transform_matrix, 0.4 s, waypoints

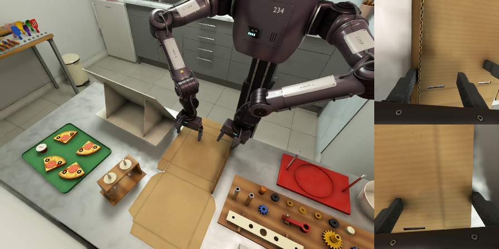R 450 -137 14, 0 2 -100, 13 -99 -2, 104. L 425 47 57, 4 -27 -96, 13 -95 28, 61. Base. Camera 966 205 750, -56 -38 -73, -57 82 0
right matrix: 0.991 0.130 0.001 0.450 0.130 -0.991 0.017 -0.137 0.003 -0.016 -1.000 0.014; gripper: 0.104
left matrix: 0.991 0.131 0.041 0.425 0.137 -0.952 -0.275 0.047 0.003 0.278 -0.961 0.057; gripper: 0.061
base: 0.000 0.000 0.000

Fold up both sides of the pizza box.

right matrix: 0.992 0.127 -0.002 0.449 0.127 -0.992 -0.004 -0.136 -0.002 0.003 -1.000 0.008; gripper: 0.103
left matrix: 0.991 0.125 0.056 0.428 0.137 -0.909 -0.392 0.031 0.002 0.396 -0.918 0.047; gripper: 0.060
